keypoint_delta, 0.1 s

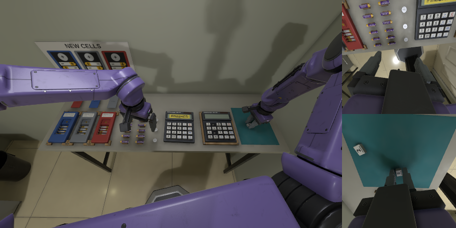R 423 628 365, 0 100 0, 22 0 -98, 23. L -117 467 270, 0 100 0, 95 0 -31, 94. Base. Camera 649, 0 83 56, 100 0 0

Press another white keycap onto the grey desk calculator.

R500500500505500478495500522 L500500500 B500500500
